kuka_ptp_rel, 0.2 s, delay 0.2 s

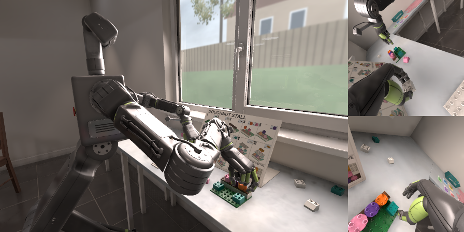R joints 35 61 -47 115 29 -104 106, 426 -391 842, 0 -1 -100, 39 -92 1, 40, tips 15 19 124, 24 75 125, 7 74 125, -10 40 66, -22 39 60. L joints 73 23 -91 91 94 -50 -33, 429 -39 837, 0 0 -100, 6 100 0, 26, tips 15 -28 124, 23 -69 125, 5 -68 125, -10 -43 56, -22 -42 51. Torso joints 407. Base. Camera -38 -796 1234, 44 87 -22, 89 -46 -3

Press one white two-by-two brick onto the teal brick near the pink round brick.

R: PTP_REL {A1 0.01, A2 0.00, A3 0.00, A4 0.07, A5 -0.01, A6 -0.07, A7 0.03}
R: GRIP(40.4)
L: PTP_REL {A1 0.00, A2 0.06, A3 0.00, A4 0.09, A5 -0.02, A6 0.02, A7 0.02}
L: GRIP(11.0)
L: SET_thumb({thumb_x -1.1, thumb_y 1.0, thumb_z 0.6})
L: SET_index({index_x 0.3, index_y 1.0, index_z -0.9})
SET_base({forward -8.6, left -51.7, turn_left 3.58})
